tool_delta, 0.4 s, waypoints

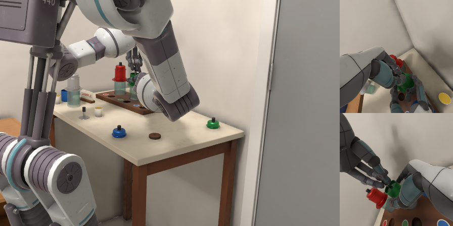R -133 465 1979, -61 25 75, 78 1 63, 39, tips 22 17 153, 21 98 155, 9 54 93. L -140 406 1984, -1 100 2, 63 2 -78, 4, tips 21 -44 153, 34 -68 155, 9 -68 154. Base. Camera 581, 1 30 95, 100 -4 0

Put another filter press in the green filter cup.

R500501503500500500499t500501500i500501500m500500501 L500501518500500500496t501495499i499504499m500502499 B500500500
